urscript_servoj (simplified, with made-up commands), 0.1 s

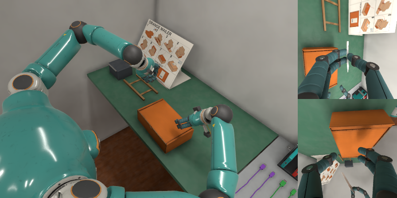R joints 82 54 -48 84 -75 71 44, 571 -78 141, 3 64 -77, -100 4 0, 52, tips 0 -35 145, 12 34 147, -12 34 147. L joints 114 59 -74 114 67 -95 -101, 559 145 253, 59 19 -78, 80 -4 59, 0, tips 0 7 145, 12 -7 146, -12 -5 146. Torso joints 435. Base. Camera 84 -443 840, 43 57 -70, 81 -59 2
right: servoj([1.4258, 0.9372, -0.8461, 1.4598, -1.3023, 1.2406, 0.7619])
right: rq_move(150)
right: set_thumb([0.000, -0.035, 0.145])
right: set_index([0.012, 0.034, 0.147])
right: set_middle([-0.012, 0.034, 0.147])
left: servoj([1.9927, 1.0369, -1.2925, 1.9819, 1.1731, -1.6565, -1.7604])
left: rq_move(255)
left: set_thumb([0.000, 0.007, 0.145])
left: set_index([0.012, -0.007, 0.146])
left: set_middle([-0.012, -0.005, 0.146])
set_torso([0.435])
set_base([0.000, 0.000, 0.0000])

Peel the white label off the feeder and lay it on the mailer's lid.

right: rq_move(149)
right: set_thumb([0.000, -0.036, 0.146])
left: servoj([2.0425, 1.0215, -1.3349, 1.9633, 1.2008, -1.6382, -1.7474])
left: set_thumb([0.000, 0.000, 0.142])
left: set_index([0.012, -0.001, 0.143])
left: set_middle([-0.012, 0.001, 0.143])
